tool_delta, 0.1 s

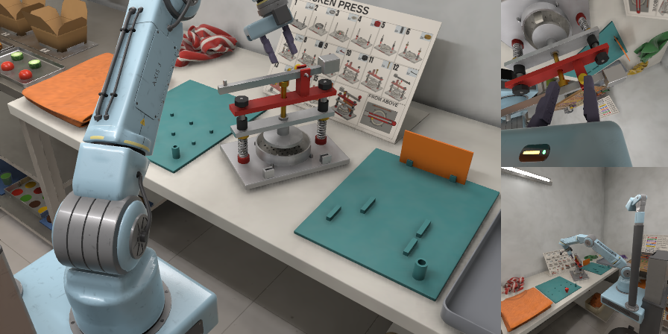R 80 489 1111, 39 86 -33, 88 -24 41, 39. Base. Camera 1580, -1 59 81, 100 2 0

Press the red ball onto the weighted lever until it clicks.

R519459493494511482509 B500500500
